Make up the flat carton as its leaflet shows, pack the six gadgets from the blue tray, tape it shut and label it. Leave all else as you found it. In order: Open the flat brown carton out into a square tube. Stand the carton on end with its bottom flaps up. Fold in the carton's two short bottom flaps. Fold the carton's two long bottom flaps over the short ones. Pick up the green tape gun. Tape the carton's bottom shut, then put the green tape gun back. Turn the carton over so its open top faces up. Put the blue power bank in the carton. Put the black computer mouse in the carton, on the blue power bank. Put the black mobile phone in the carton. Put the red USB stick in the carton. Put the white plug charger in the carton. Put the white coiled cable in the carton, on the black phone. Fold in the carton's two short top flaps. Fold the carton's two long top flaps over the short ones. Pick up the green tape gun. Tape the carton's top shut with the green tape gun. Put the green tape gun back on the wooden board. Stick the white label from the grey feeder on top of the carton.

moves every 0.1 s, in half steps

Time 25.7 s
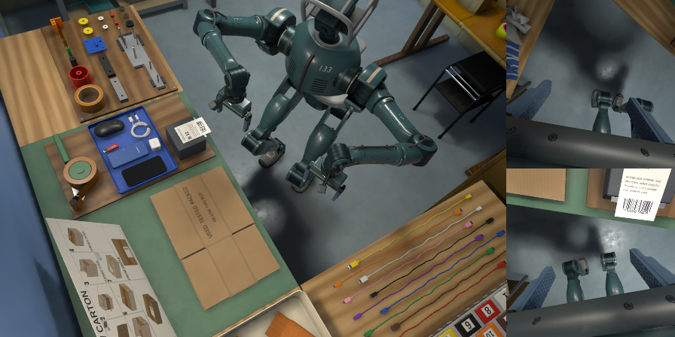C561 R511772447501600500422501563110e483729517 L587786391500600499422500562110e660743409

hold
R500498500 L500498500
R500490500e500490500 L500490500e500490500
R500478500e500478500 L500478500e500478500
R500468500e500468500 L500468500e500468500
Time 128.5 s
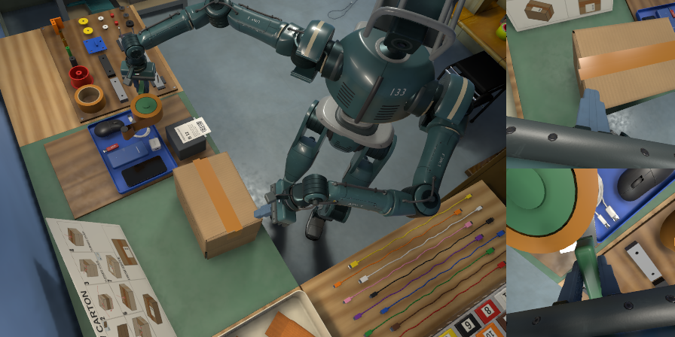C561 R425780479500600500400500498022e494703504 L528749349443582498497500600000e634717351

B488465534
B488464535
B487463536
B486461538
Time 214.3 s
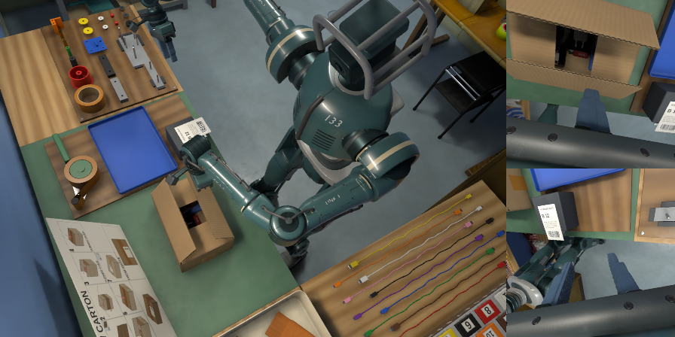C561 R450756502526589463444545569050e509691529 L485763377500600501455500589000e542711327

R484470623524476523500
R484470623524478523500
R484470623524478523500
R483470621522478523500
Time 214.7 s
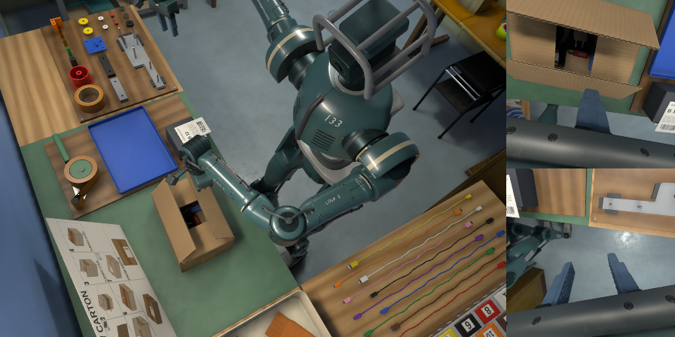C561 R447749529514598484426521564050e514682530 L485763377500600501455499589000e542711327

R482470621523478525500
R482470612522480523500
R489480571516488513500
R496494523506496504500
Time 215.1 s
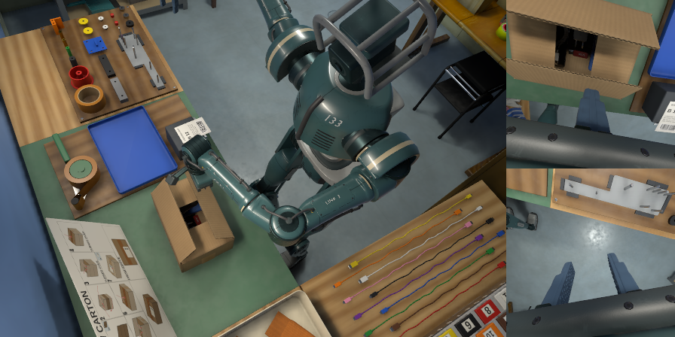C561 R445743551500600500417500556050e517680530 L485763377500600501455500589000e542711327

R498502501
hold
hold
B499498504
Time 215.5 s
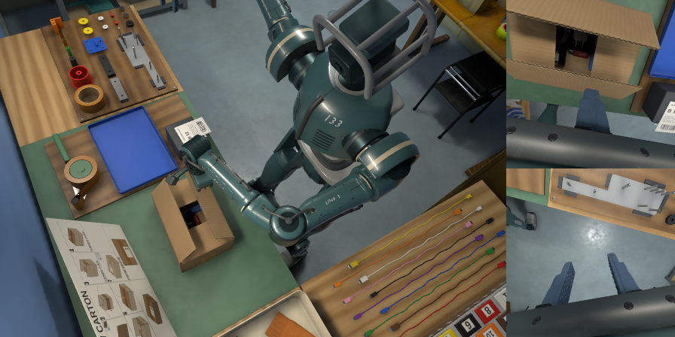C561 R444743551500600500417500555050e517680530 L485763376500600501455500589000e542711327

B497494511
B494490518
B492487525
B491483533
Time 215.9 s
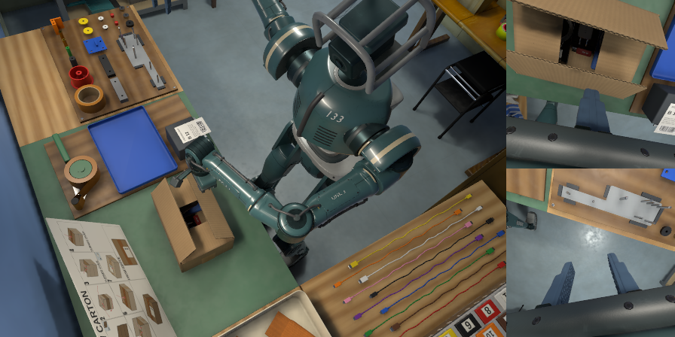C561 R437744547500600500413500550050e511680531 L488763375500600501450500586000e547711329

B489479540
B487476546
B485473551
B484470557
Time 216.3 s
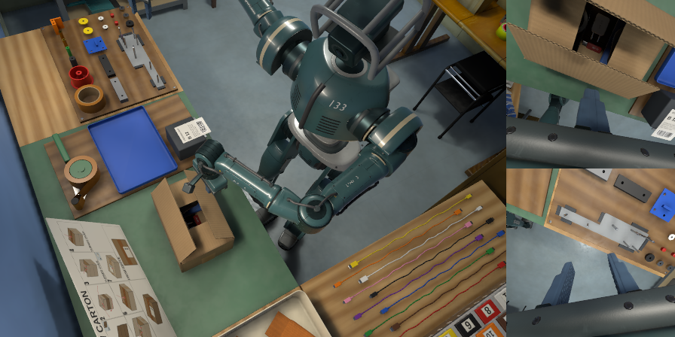C561 R419743536500600500407500537050e496680531 L495763373500600501438499578000e559711335

B483468562
B482465566
B481463569
B480462572
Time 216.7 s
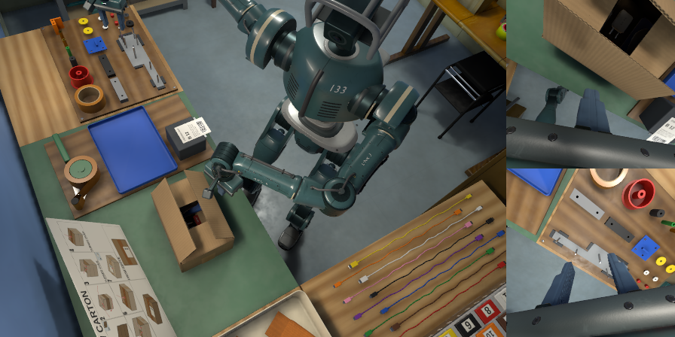C561 R398744516500600500402500518050e475680527 L504763372500600501423499564000e575711348

B479461574
B479460575
B480460576
B480460576
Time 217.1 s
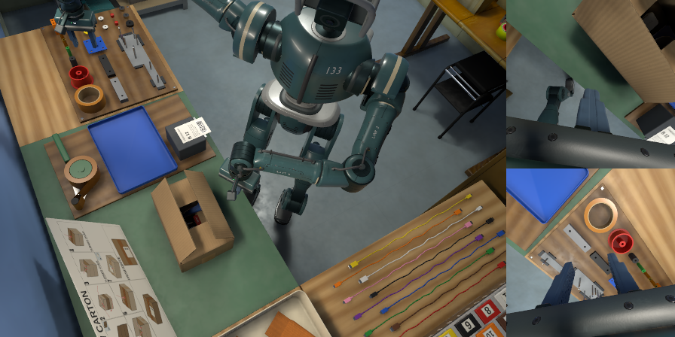C561 R379744489500600500400500495050e452680517 L516763374500600500411499545000e590711365

B480460575
B480461573
B481463570
B481465567
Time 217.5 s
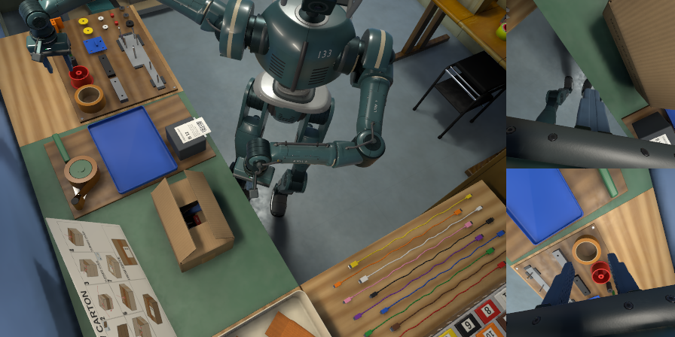C561 R367744461500600500404500473050e432680503 L526763377500600500403499524000e600711386

B482467563
B484470558
B485472553
B487475548
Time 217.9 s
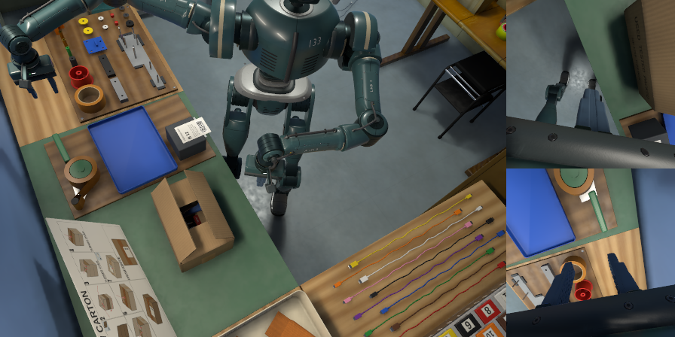C561 R363744436500600500410500457050e419680489 L533763381499600500400499507000e605711403

B488478541
B490482534
B492486528
B494490521
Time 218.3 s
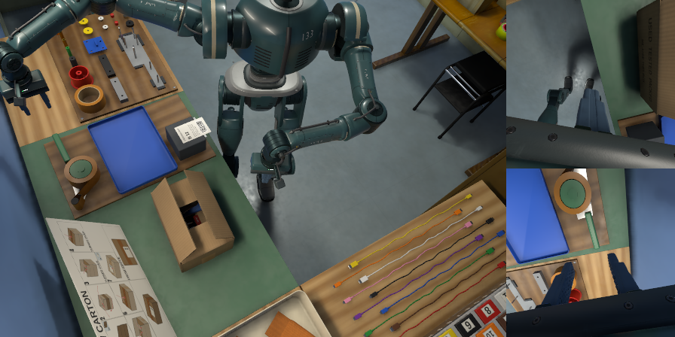C561 R362744422500600500414500448050e412680479 L537763384500600500400500497000e606711414

B496494513
hold
hold
hold
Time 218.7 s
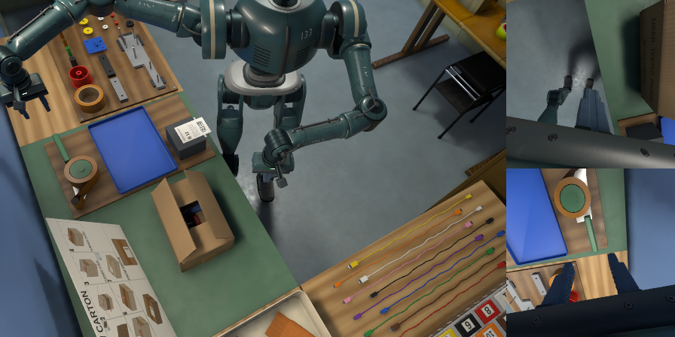C561 R362743420500600500415500447050e411680477 L538763385500600500400500496000e607711416

hold
hold
R502540499
R503582497500498500500
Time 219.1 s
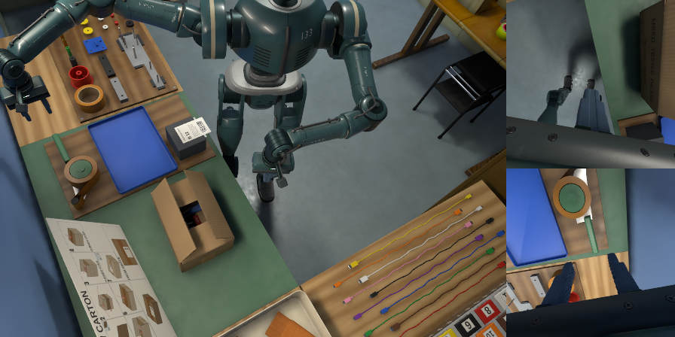C561 R363749420500600500415500447050e410681477 L538763385499600500400499496000e607711416

R502600495
R501598497500498500500
R504596499
R503596497
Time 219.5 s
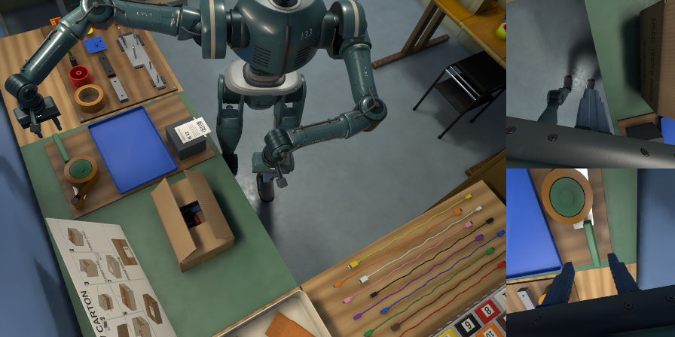C561 R363771419500600500416500446050e409689474 L538763385499600500400499496000e607711416

R501596497500498500500
R503596497500498500494
R503594497500498500500
R501590497
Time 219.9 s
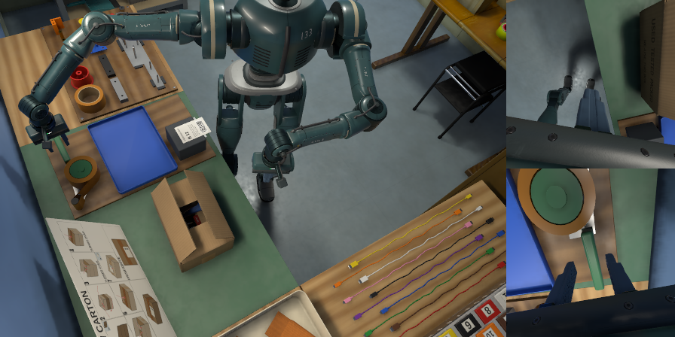C561 R364791419501600500416501445044e408701469 L538763385499600500400500496000e607711416

R501576497499498503500
R501562497
R500552500
R500548500
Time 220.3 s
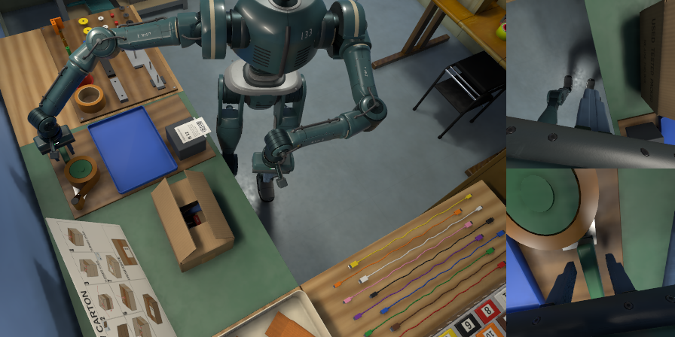C561 R364805418500600500417500445044e409711466 L538763385500600500400500496000e607711416

R500530500
hold
R500498500500500500500
R500498500500500500460
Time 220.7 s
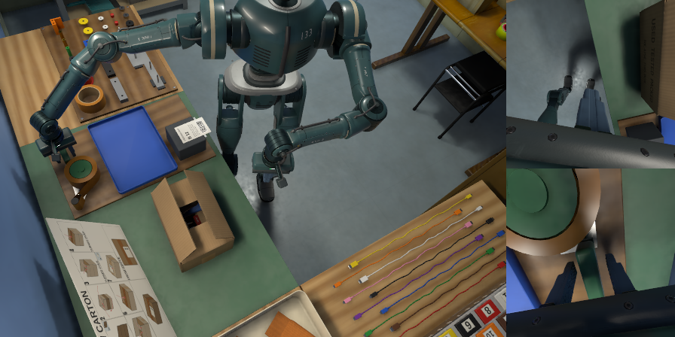C561 R364807418500600500417500445044e410714464 L538763385500600500400500496000e607711416

R499500498500500500460
R500500500500500500460
R500500500500500500465
hold
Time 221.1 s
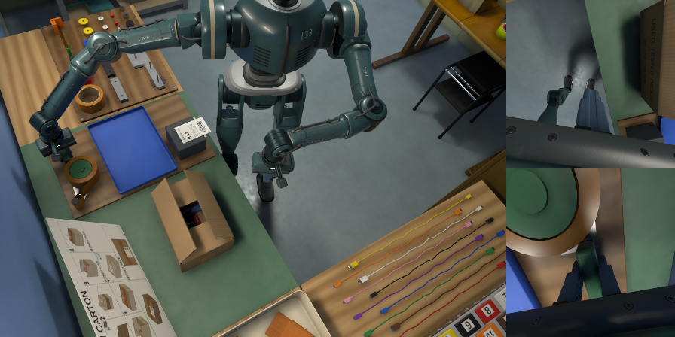C561 R364807418500600500417500445022e410714464 L538763385500600500400500496000e607711416

hold
R500496500
R500478500
R500456500
R500444500
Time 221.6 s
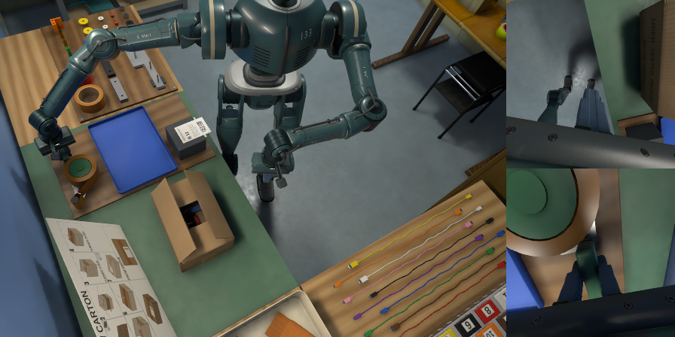C561 R363803418499600501417499444022e409711466 L537763385500600500400500496000e607711416

R502444499
R502464499
hold
R502498499
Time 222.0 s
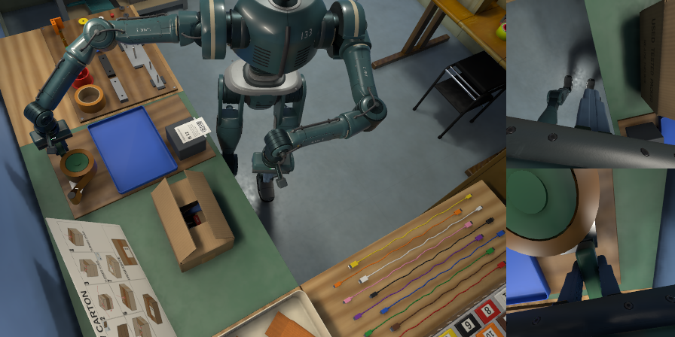C561 R364796418499600501417499445022e408705468 L538763385500600500400500496000e607711416

hold
R502496499499500496500
hold
R506486493494494507500 L493500494495506504540
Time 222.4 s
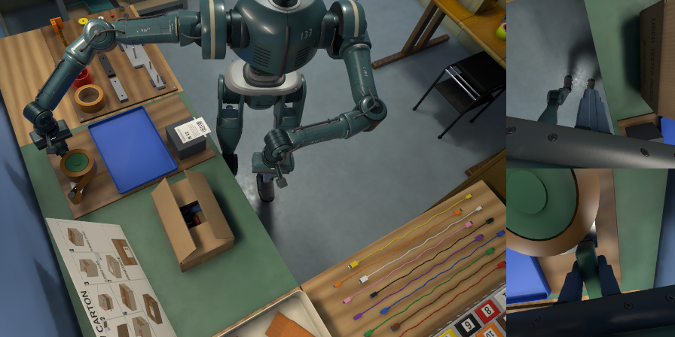C561 R364796418500600501417500444022e408706468 L538763385500600500400500496000e607711416

R517464483487482520500 L478500483487518510540
R527446476482474531500 L468498474481528512540
R535438473480470536500 L462498470477532513540
R538436470481468538500 L460498469476534516540
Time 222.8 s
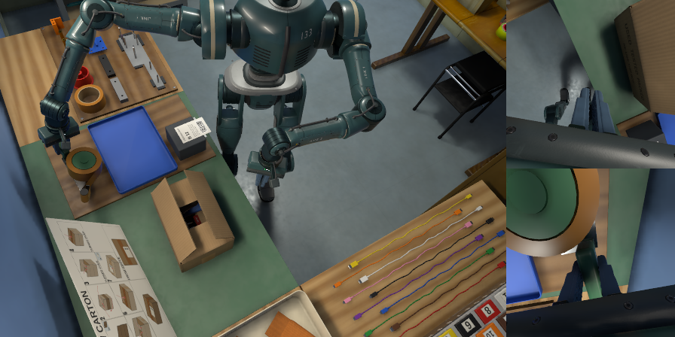C561 R368787414477597489430476433022e409688473 L531763380491599489401492515011e606711416

R541434467480466536500 L458498469476534516540
R541436467482466535500 L460496471476532516540
R541436469482468535500 L460496471476532516540
R541436469480468536500 L460496471476532516540
